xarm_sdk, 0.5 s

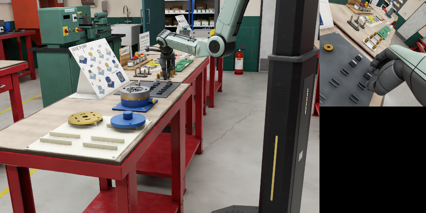R 618 -175 69, 3 -4 -100, 47 -88 5, 27, tips 19 33 148, 31 79 150, 8 78 149, -13 48 79. Base. Camera -507 1352 490, 58 -76 -30, -80 -60 -2
arm.set_servo_cartesian([618.4, -174.6, 69.1, 177.1, -0.3, 27.8])
arm.set_gripper_position(196)
arm.move_thumb(19.2, 32.9, 148.2)
arm.move_index(31.0, 78.8, 149.6)
arm.move_middle(7.8, 78.3, 149.3)
arm.move_ring(-13.4, 48.1, 79.5)
base.move(0.0, 0.0, 0.0)

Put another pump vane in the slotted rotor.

arm.set_servo_cartesian([624.9, -203.6, 51.0, 176.6, 0.0, 20.0])
arm.move_index(31.0, 78.3, 149.7)
arm.move_middle(7.8, 78.2, 149.3)
arm.move_ring(-13.4, 48.1, 79.6)
